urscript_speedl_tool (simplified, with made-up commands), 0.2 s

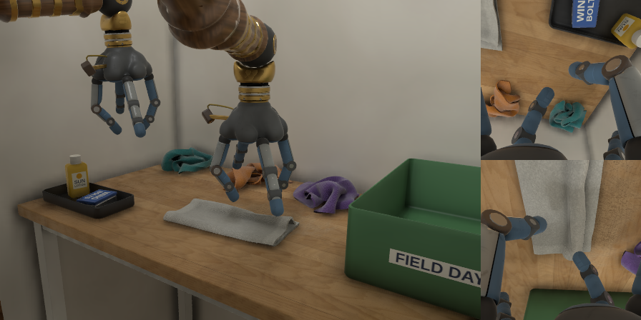R 26 258 763, 0 100 0, 97 0 23, 60, tips 0 -39 179, 146 0 157, 0 40 179, -146 0 157. L -262 154 941, 4 100 7, -91 7 -40, 37, tips 0 28 179, 144 0 160, 0 -28 179, -144 0 159. Base. Camera 339, 0 25 97, 100 0 0

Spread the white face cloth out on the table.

right: speedl(in_tool([0.023, -0.028, 0.005, 0.00, -0.02, 0.40]), a=5)
right: rq_move(177)
right: set_thumb([0.000, 0.000, 0.000])
right: set_index([0.000, 0.000, 0.000])
right: set_middle([0.000, 0.000, 0.000])
right: set_ring([0.000, 0.000, 0.000])
left: speedl(in_tool([0.000, 0.000, 0.000, 0.00, 0.00, 0.00]), a=5)
left: rq_move(207)
left: set_thumb([0.000, 0.000, 0.000])
left: set_index([0.000, 0.000, 0.000])
left: set_middle([0.000, 0.000, 0.000])
left: set_ring([0.000, 0.000, 0.000])
set_base([0.000, 0.000, 0.00])
